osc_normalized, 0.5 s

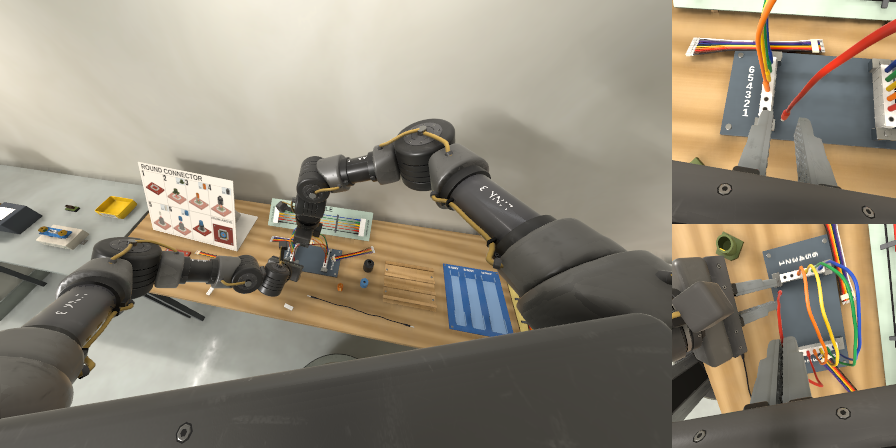R 524 40 201, 7 20 -98, 94 -33 0, 2. L 526 97 73, 63 -15 -76, -40 -90 -15, 22. Base. Camera 123 -10 830, 59 -8 -80, -14 -99 0

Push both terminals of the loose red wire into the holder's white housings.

[0.000, 0.000, 0.000, 0.000, 0.000, 0.000, 1.00, 0.015, -0.011, -0.009, -0.014, 0.003, 0.014, 1.00, 0.000, 0.000, 0.000]
